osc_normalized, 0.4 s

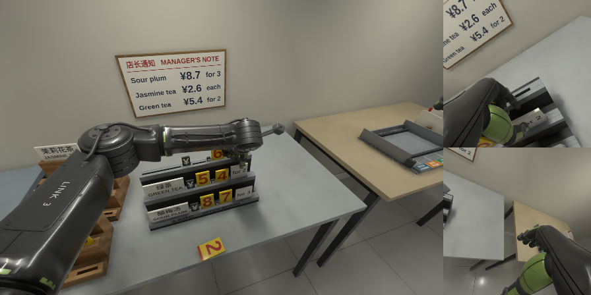R 412 -338 475, 0 0 -100, 100 0 0, 96, tips 15 -12 123, 21 106 124, 4 106 125, -13 107 122, -28 104 102. L 599 23 178, 9 -9 -99, -88 -48 -4, 15, tips 15 -26 124, 15 -68 125, 7 -44 70, -9 -39 62, -21 -38 56. Base. Head 9 37. Camera 110 10 611, 79 12 -61, 15 -99 0

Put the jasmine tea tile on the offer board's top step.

[0.000, 0.000, 0.000, 0.000, 0.000, 0.000, -1.00, 0.000, 0.000, 0.000, 0.000, 0.000, 0.000, 0.000, 0.000, 0.000, 0.000, 0.000, 0.000, 0.000, 0.000, 0.000, -0.180, 0.294, 0.434, 0.064, 0.030, -0.042, 0.69, 0.000, 0.000, 0.000, 0.000, 0.000, 0.000, 0.000, -0.001, 0.008, 0.001, -0.001, 0.009, -0.003, 0.001, 0.012, 0.000, 0.000, 0.000, 0.000, 0.000]
